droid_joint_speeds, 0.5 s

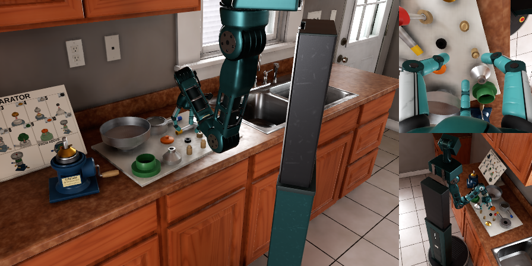R joints 35 5 129 -29 -102 -146, 331 -228 125, 0 0 -100, -12 99 0, 68, tips 0 -42 153, 36 21 153, -37 21 152. Torso joints 804. Base. Camera -73 959 752, 26 -85 -46, -96 -29 1

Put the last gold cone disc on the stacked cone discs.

[0.80, 0.00, -0.28, 0.45, 0.47, -0.43, 0.54, 0.000, 0.000, 0.000, 0.000, 0.000, 0.000, 0.000, 0.000, 0.000, 0.000, 0.000, 0.000, 0.000]
